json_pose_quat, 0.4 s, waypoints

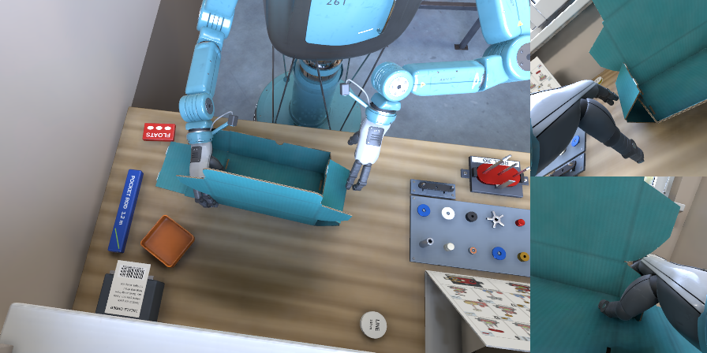R 482 -360 19, 54 34 -77, 80 -47 36, 44, tips 27 21 123, 20 80 125, 4 79 125. L 465 -29 90, 2 -16 -99, -98 19 -5, 96, tips 15 12 123, 21 -106 124, 4 -106 125. Base. Camera 785 -275 969, -33 4 -94, 11 99 0
{"right": {"position": [0.482, -0.360, 0.019], "rotation": [0.007, 0.789, 0.513, 0.339], "gripper": 0.044, "thumb": [0.027, 0.021, 0.123], "index": [0.020, 0.080, 0.125], "middle": [0.004, 0.079, 0.125]}, "left": {"position": [0.465, -0.029, 0.090], "rotation": [0.043, 0.633, -0.770, 0.067], "gripper": 0.096, "thumb": [0.015, 0.012, 0.123], "index": [0.021, -0.106, 0.124], "middle": [0.004, -0.106, 0.125]}, "base": [0.000, 0.000, 0.000]}

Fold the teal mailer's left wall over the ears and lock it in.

{"right": {"position": [0.484, -0.358, 0.007], "rotation": [0.016, 0.789, 0.517, 0.331], "gripper": 0.051, "thumb": [0.016, 0.013, 0.124], "index": [0.020, 0.078, 0.125]}, "left": {"position": [0.465, -0.013, 0.066], "rotation": [0.086, 0.650, -0.742, 0.142], "index": [0.022, -0.106, 0.124], "middle": [0.004, -0.107, 0.125]}, "base": [0.000, 0.000, -0.001]}
